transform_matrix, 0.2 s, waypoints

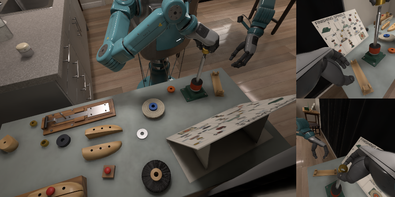R 483 -52 281, -23 40 -89, 87 50 0, 14, tips 15 28 124, 15 67 125, 6 45 63. L 481 161 131, -20 -41 -89, -90 44 0, 33, tips 15 -23 124, 23 -71 125, 7 -71 125. Base. Camera 865 -467 661, -56 22 -80, 43 90 -5
right matrix: -0.441 0.867 -0.232 0.483 0.771 0.499 0.397 -0.052 0.459 -0.004 -0.888 0.281; gripper: 0.014; thumb: 0.015 0.028 0.124; index: 0.015 0.067 0.125; middle: 0.006 0.045 0.063
left matrix: -0.389 -0.900 -0.197 0.481 -0.799 0.436 -0.413 0.161 0.458 -0.003 -0.889 0.131; gripper: 0.033; thumb: 0.015 -0.023 0.124; index: 0.023 -0.071 0.125; middle: 0.007 -0.071 0.125
base: 0.000 0.000 0.000

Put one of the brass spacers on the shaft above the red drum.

right matrix: -0.442 0.867 -0.232 0.483 0.771 0.499 0.396 -0.052 0.459 -0.004 -0.888 0.265; gripper: 0.000; thumb: 0.016 0.037 0.122; index: 0.017 0.058 0.123; middle: 0.006 0.045 0.064
left gripper: 0.034; thumb: 0.016 -0.024 0.124; middle: 0.007 -0.072 0.125
